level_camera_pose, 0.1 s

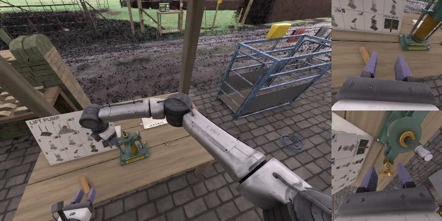R -277 515 281, 1 100 0, 85 0 -53, 50. L -357 638 76, -11 37 92, 99 0 12, 43. Base. Camera 1520, 0 74 68, 100 0 0
R431629320501600500585500447050 L411659269489537592599500512043 B500500500

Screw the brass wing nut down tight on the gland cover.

R423629319501600500592500462050 L411659269489538592599500512043
